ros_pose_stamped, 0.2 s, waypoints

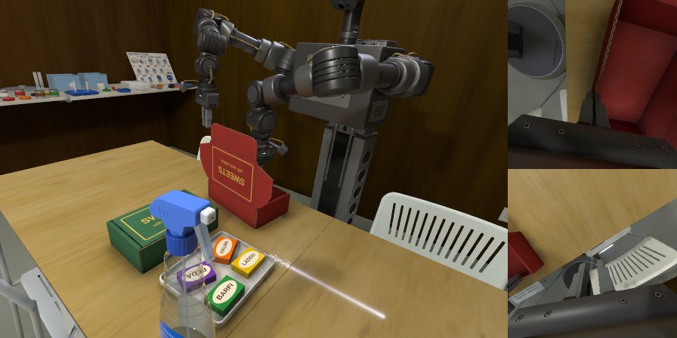R 483 -272 181, 0 0 -100, -12 -99 0, 18. L 463 18 54, 0 0 -100, 100 7 0, 2. Base. Camera 997 599 457, -61 -68 -42, -76 64 7
right_pose: {position: {x: 0.4827, y: -0.2715, z: 0.1812}, orientation: {x: 0.998, y: -0.058, z: 0.000, w: 0.000}}
right_gripper: {position: 0.0185}
left_pose: {position: {x: 0.4634, y: 0.0179, z: 0.0536}, orientation: {x: 0.681, y: 0.732, z: 0.001, w: 0.001}}
left_gripper: {position: 0.0023}
base: {forward: 0.0000, left: 0.0000, turn_left: 0.000}

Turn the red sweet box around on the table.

right_pose: {position: {x: 0.4829, y: -0.2715, z: 0.1811}, orientation: {x: 0.998, y: -0.058, z: 0.000, w: 0.001}}
left_pose: {position: {x: 0.4635, y: 0.0181, z: 0.0535}, orientation: {x: 0.681, y: 0.732, z: 0.001, w: 0.001}}
left_gripper: {position: 0.0002}
base: {forward: 0.0000, left: 0.0000, turn_left: -0.019}
